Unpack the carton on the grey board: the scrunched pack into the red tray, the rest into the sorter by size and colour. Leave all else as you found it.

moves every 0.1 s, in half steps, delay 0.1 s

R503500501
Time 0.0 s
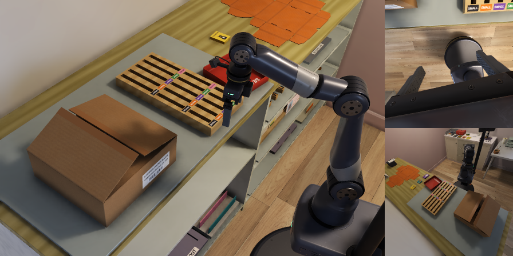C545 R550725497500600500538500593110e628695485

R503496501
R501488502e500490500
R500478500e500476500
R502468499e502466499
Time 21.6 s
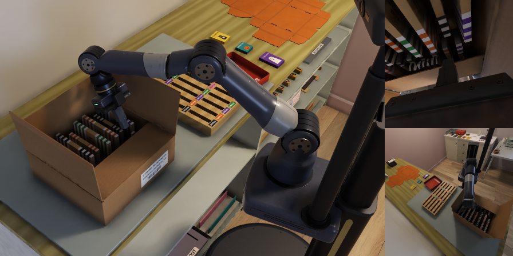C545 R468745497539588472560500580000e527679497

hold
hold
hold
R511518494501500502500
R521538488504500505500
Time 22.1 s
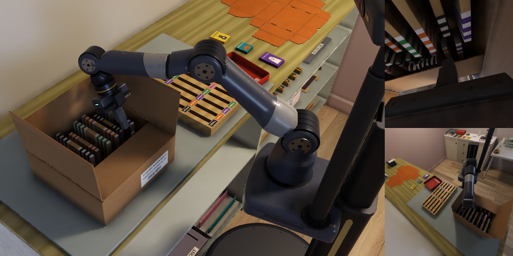C545 R468745497539588472560500580000e527679498

R525544487504498505500
R523538488503498503500
R516510490
R513474493501500504500
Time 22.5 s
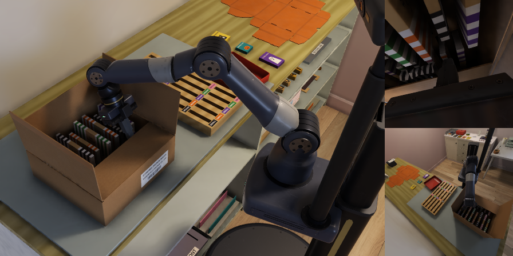C545 R473754494537589474559499581000e530675496

R514438493505500509500
R521416488512500515500
R534416477515500518500
R547426466516500520500
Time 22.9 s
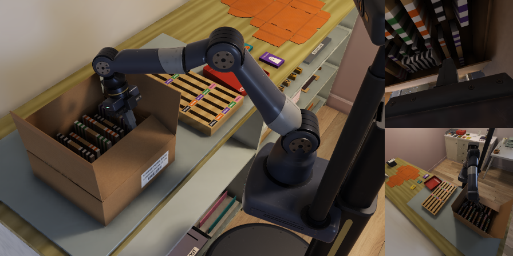C545 R476740492529594480559499581000e538665493

R561440457514500521500
R567454451516500522500
R571474449517500524500
R569490450516500522500
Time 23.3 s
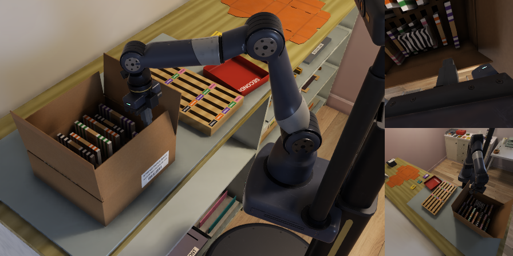C545 R489729482513599491559499581000e559649485

R560502460513500519500
R544508469510500516500
R524506485
R507502495503500501500
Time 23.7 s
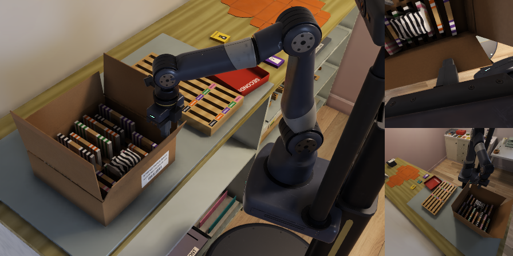C545 R500730474500600500559500580000e578642482

R501500502
hold
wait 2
R501500502
R499500503
